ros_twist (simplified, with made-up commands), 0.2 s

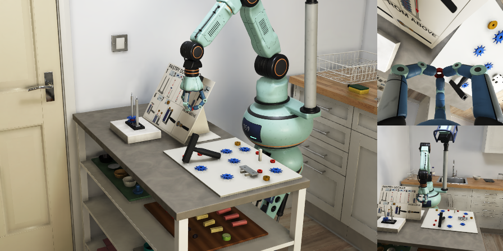R 445 68 1025, 0 1 -100, -10 100 1, 14, tips 0 -17 131, 12 7 131, -12 8 131. Base. Camera 1498 1942 1717, -46 -82 -33, -88 48 1

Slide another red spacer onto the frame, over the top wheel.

twist: {linear: {x: 0.109, y: -0.205, z: 0.038}, angular: {x: 0.01, y: 0.03, z: -0.34}}
gripper: {position: 0.000}
thumb: {thumb_x: 0.000, thumb_y: 0.000, thumb_z: 0.000}
index: {index_x: 0.000, index_y: 0.000, index_z: 0.000}
middle: {middle_x: 0.000, middle_y: 0.000, middle_z: 0.000}
cmd_vel: {linear: {x: 0.000, y: 0.000}, angular: {z: 0.00}}
